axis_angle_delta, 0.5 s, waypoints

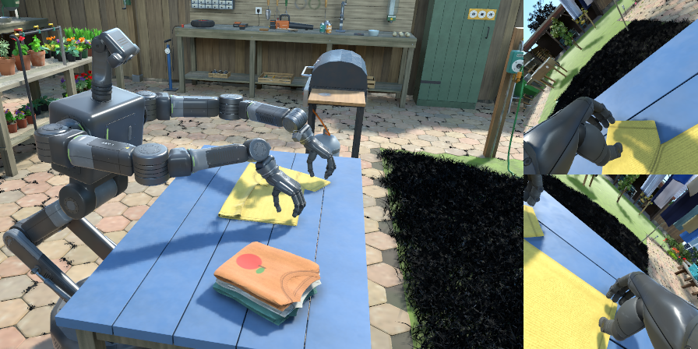R 708 37 37, 0 0 -100, 98 20 0, 36, tips 15 21 124, 21 72 125, 4 72 125, -12 73 122, -28 75 109. L 732 336 37, 0 0 -100, -98 -20 0, 36, tips 15 -21 124, 21 -72 125, 4 -72 125, -13 -73 121, -28 -74 109. Base. Camera 1068 -1118 708, -33 85 -42, 93 37 2

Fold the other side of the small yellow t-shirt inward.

right position: 0.1 0.0 -2.2; rotation: 0.79 -0.61 -0.07 0.4; gripper: 3.6; thumb: 0.0 0.0 0.0; index: 0.0 0.0 0.0; ring: 0.0 0.0 0.0; little: 0.0 0.0 0.0
left position: 0.3 0.0 -2.1; gripper: 3.6; thumb: 0.0 0.0 0.0; index: 0.0 0.0 0.0; middle: 0.0 0.0 0.0; ring: 0.0 0.0 0.1; little: 0.0 0.0 0.0
base: 0.0 0.0 0.0
